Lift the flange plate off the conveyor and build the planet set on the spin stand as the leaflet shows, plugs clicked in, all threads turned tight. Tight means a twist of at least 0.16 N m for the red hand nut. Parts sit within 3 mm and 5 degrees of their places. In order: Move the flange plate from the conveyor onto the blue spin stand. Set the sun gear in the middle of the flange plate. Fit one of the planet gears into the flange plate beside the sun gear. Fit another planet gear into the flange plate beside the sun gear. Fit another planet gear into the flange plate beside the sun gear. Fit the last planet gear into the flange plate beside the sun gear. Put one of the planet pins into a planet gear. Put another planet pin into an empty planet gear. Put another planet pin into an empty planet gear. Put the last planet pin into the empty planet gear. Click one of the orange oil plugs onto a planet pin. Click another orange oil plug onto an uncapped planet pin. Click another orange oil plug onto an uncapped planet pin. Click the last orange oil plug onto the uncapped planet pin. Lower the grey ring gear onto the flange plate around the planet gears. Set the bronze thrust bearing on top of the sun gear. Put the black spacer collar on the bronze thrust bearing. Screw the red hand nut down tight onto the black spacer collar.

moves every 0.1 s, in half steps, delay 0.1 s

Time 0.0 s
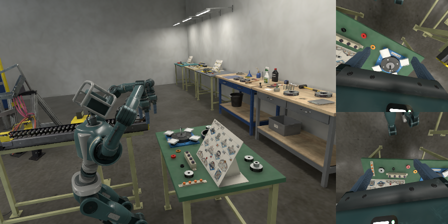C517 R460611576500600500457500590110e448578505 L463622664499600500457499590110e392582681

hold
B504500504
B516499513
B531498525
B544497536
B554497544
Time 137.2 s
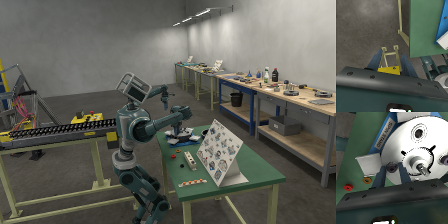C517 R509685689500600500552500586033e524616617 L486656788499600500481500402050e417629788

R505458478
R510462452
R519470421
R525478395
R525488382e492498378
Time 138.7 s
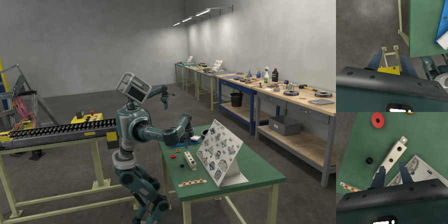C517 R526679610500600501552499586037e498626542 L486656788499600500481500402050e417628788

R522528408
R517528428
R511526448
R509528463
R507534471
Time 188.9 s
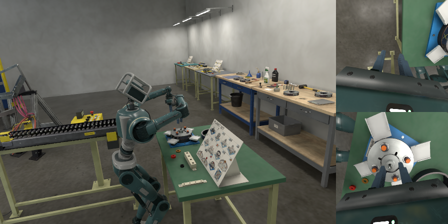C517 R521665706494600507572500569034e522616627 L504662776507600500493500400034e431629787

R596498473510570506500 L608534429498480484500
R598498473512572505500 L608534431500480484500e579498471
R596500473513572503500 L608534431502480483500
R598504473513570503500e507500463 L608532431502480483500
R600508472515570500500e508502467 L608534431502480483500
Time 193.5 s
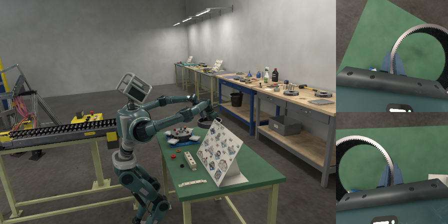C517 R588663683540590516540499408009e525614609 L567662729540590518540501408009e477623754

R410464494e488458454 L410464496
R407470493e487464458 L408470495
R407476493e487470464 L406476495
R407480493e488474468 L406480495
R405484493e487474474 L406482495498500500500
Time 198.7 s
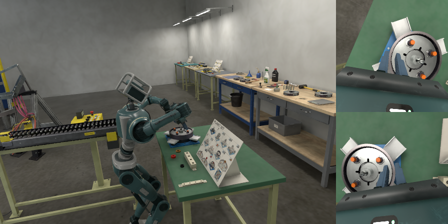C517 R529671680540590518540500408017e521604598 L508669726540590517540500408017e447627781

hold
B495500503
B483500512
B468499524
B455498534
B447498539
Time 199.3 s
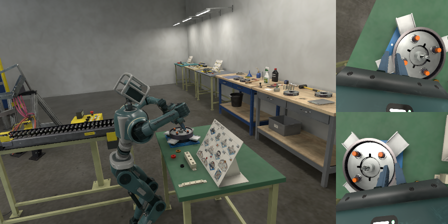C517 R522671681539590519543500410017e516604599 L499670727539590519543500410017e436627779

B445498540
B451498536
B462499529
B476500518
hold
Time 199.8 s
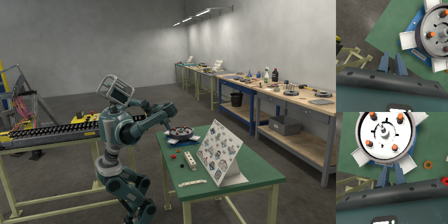C517 R492670684537590525555500417017e498604603 L463669726537590524555500417017e394627770

hold
hold
hold
hold
hold
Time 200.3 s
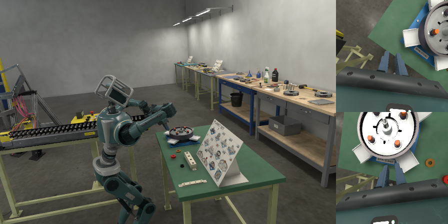C517 R490671684537590525556500417017e497604603 L461669726536590524556500417017e391627769

hold
R512510481495498505540 L484494508497508505533
R522524457491494513540 L464486520493518512500
R535536433485490520540 L444478531490530519500
R545544416480488526533 L431472536489536523500
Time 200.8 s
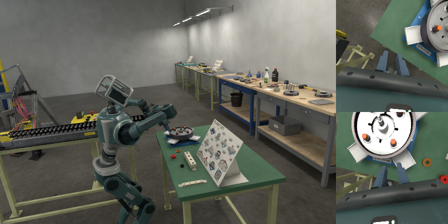C517 R492673680532592523558500418032e498607598 L457668728534592520551500414027e385627770

R550550407478486528500 L418468544489542530500
R550552405476486529500e503538433 L412466550492544533500
R541552419479488524500 L415468549493542531500
R532550438484492517500 L424472542495536528500
R523548459488494509500 L441478534498528523500
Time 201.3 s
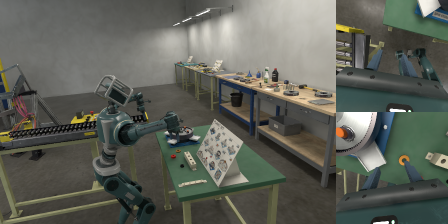C517 R504686656506600506567501426065e501618579 L435660740513599502515500401050e364628771

R514544476493496506500 L459482525500522516500
R507544488497498503500 L479490514502512510500
R504546493 L493498506
R501544498498500500500 L500500500500500502500
R500540500
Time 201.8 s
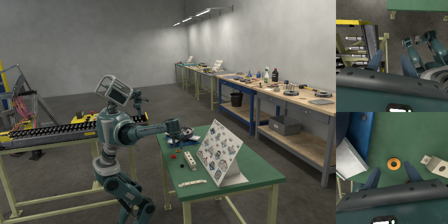C517 R508699650500600500570500428065e502624577 L426656745500600500498500400050e360628771

R500524500
hold
hold
hold
R501502498500500500486
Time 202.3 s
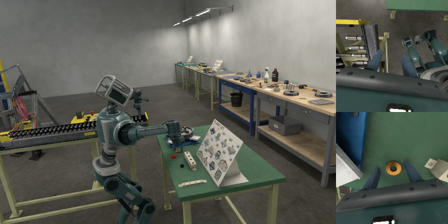C517 R508704649500600499569500428065e502626578 L426656745500600500498500400050e361628771

R502502493500500500460
R500502494500500500460
R501502498500500500460
R500502500500500500460
hold
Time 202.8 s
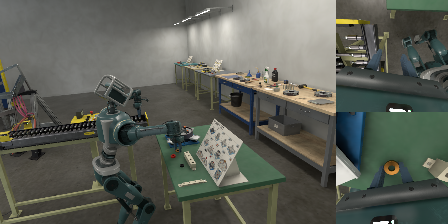C517 R508704648500600500569499428037e502627578 L426656745500600500498500400050e361628771

hold
R500500500
R500480500e498484499
R500452502
R501422510
R504406522500498500500
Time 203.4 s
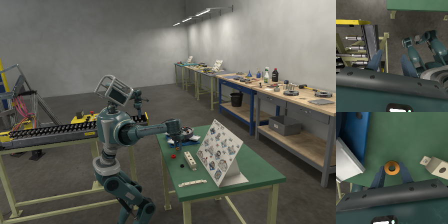C517 R508698649500600500569500428037e501624577 L426656745500600500498500400050e361628771

R507402544
R511410565500496502500
R514426587
R518442601500496500500e497472602
R517456607500494500500e491478612
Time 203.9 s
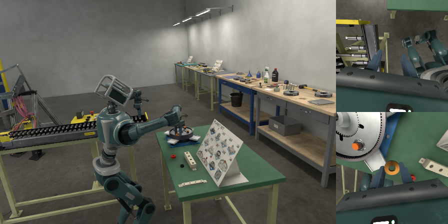C517 R511674666499600500571500430037e501615589 L426656745500600500498500400050e361628771

R518462611500494500500
R520470609500494500500
R518478603
R514494587501496498500
R511508567
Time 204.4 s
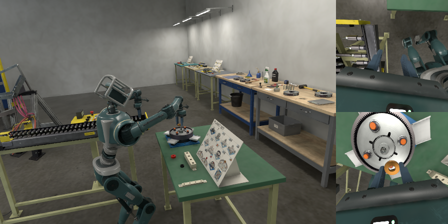C517 R516666694499600499574500433037e496613620 L426656745500600500498500400050e361628771

R510524541 L500500500
R507532521
R504522507
hold
hold
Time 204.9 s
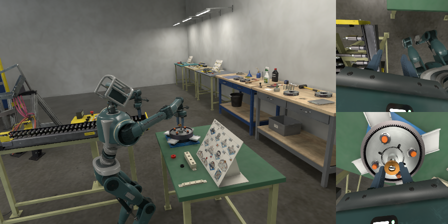C517 R518671702500600500575500434037e492617632 L426656745500600500498500400050e361628771

hold
R500500500
hold
R502508500
R506520499
R506530499
R502532500
R500532500
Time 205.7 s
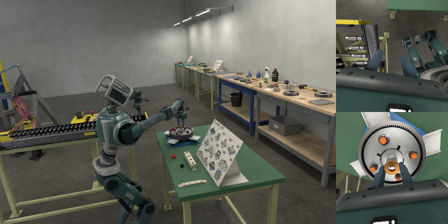C517 R519674702500600500575500434037e493619632 L426656745500600500498500400050e361628771

R500530500
R500524502
hold
hold
hold
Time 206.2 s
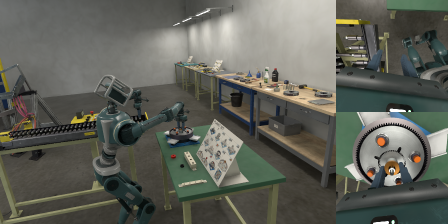C517 R519680702500600500575499434036e494622632 L426656745500600500498500400050e361628771

R500500502
hold
hold
hold
R500500500
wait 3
R500500500500500500515
hold
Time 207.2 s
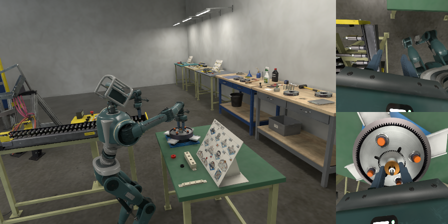C517 R519680702500600500575500434036e494622632 L426656745500600500498500400050e361628771

hold
hold
R500494500
R501474498
R501454489
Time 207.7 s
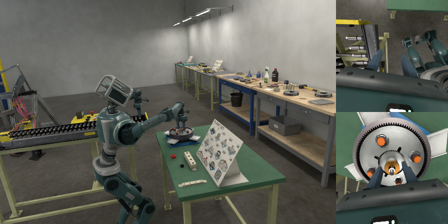C517 R519680702500600500575499434051e494622632 L426656745500600500498500400050e361628771

R498446461
R497452431
R496472398
R495492377500498500500
R495508367
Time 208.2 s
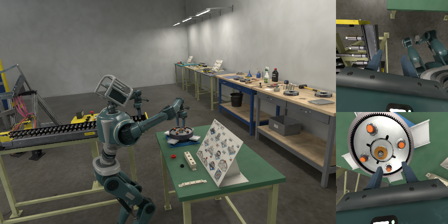C517 R518668688501600500575499434051e498614616 L426656745500600500498500400050e361628771

R492516366
R493524368
R495528369e489514375
R495534367e478520375
R493536370e469528380
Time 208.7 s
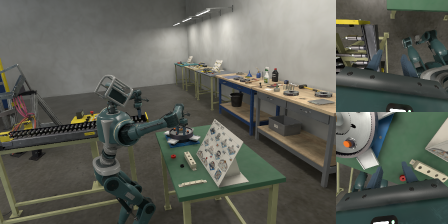C517 R516673653501600500576500435051e500615579 L426656745500600500498500400050e361628771

R493540370498500500500
R496544371
R494546373
R494548380
R495546394
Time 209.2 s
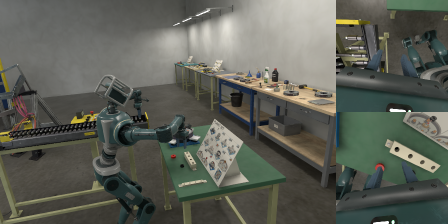C517 R514684618500600500576500435051e488626547 L426656745500600500498500400050e360628771

R496544410
R498536435
R498532451
R499532463
R499538471
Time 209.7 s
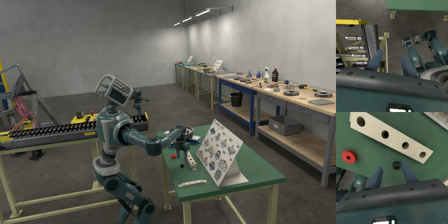C517 R513695596500600500576500435051e473635532 L426656745500600500498500400050e360628771

R500542484
R500540494
R500524500
hold
hold
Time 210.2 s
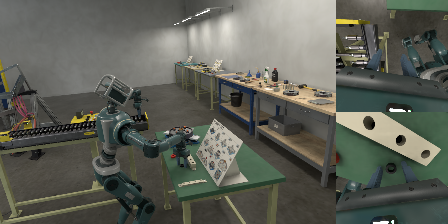C517 R513704592500600500576500435051e471637531 L426656745500600500498500400050e361628771

R500500500500500500488
R498500500
R496502499500500500460
R498502499500500500460
hold
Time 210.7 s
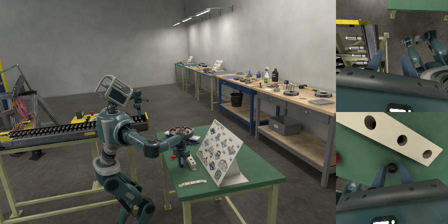C517 R512704592500600500576500435027e471637531 L426656745500600500498500400050e361628771

hold
R499496502
R499474504
R501448512
R501428537
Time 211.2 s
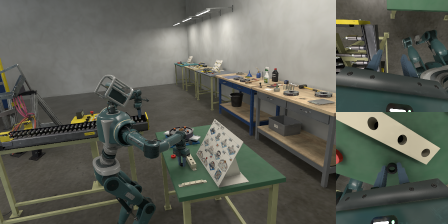C517 R512699593500600500576500435027e471637531 L426656745500600500498500400050e361628771

R503420567
R505426592e565450560
R505436608
R507444616
R506454620
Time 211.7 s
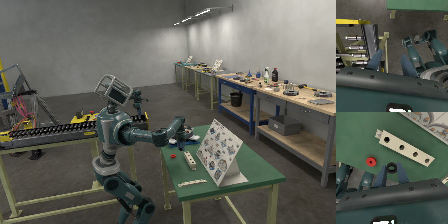C517 R513681615500600499576500435027e484627543 L426656745500600500498500400050e361628771

R505458623
R505462625e545456610
R505466625e534456615
R505468625
R505474625
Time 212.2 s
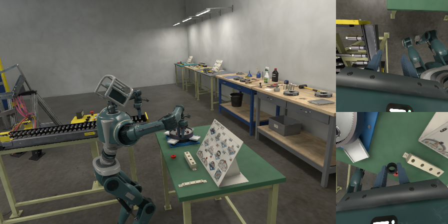C517 R515671648500600499576500435027e498615572 L426656745500600500498500400050e361628771

R508478626
R508480628
R508484626
R507490618502500500500
R507496608
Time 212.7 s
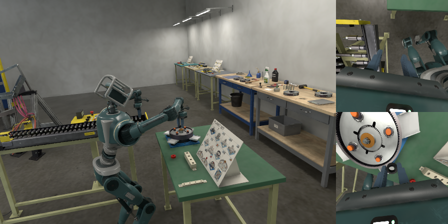C517 R517665682500600499576500435027e499612607 L426656745500600500498500400050e361628771

R506504589
R505512567
R505524544
R506530525500500500500
R504522509
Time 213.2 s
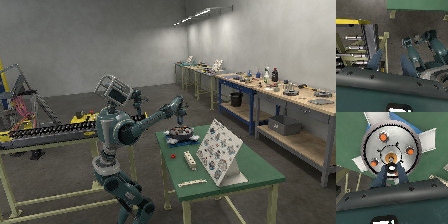C517 R518668702500600500576500435027e493616631 L426656745500600500498500400050e361628771

R502508501
hold
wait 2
R500500500
R500506500
R500518500
